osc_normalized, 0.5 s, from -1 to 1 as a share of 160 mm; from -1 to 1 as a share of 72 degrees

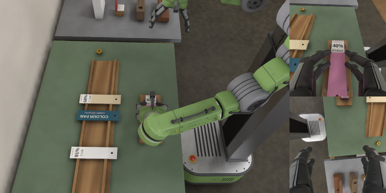R 344 -168 212, 10 9 -99, 99 -5 9, 126, tips 18 -74 147, 18 74 147, -18 74 147, -18 -74 147. L 420 145 68, -2 -70 -71, -100 2 0, 33, tips 18 25 146, 18 -25 147, -18 -27 147, -18 27 147. Base. Camera 476 651 931, -3 -55 -84, -100 2 3

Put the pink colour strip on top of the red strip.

[0.000, 0.000, 0.000, 0.000, 0.000, 0.000, -1.00, 0.000, 0.000, 0.000, 0.000, 0.000, 0.000, 0.000, 0.000, 0.000, 0.000, 0.000, 0.000, 0.002, -0.019, -0.022, 0.000, 0.000, 0.000, 0.47, 0.000, 0.000, 0.000, 0.000, 0.000, 0.000, 0.000, 0.009, -0.009, 0.000, -0.006, -0.006, 0.000, 0.000, 0.000]
